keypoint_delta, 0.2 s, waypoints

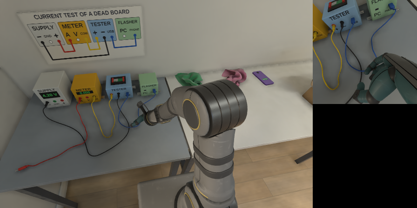R -115 610 403, -83 53 -19, 19 59 78, 12, tips 14 22 90, 14 57 92, 5 37 62. Base. Camera 699, 0 75 66, 100 0 0

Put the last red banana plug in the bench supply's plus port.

R452504448525523474512515490t500499500i500501500m500500500 B500500500
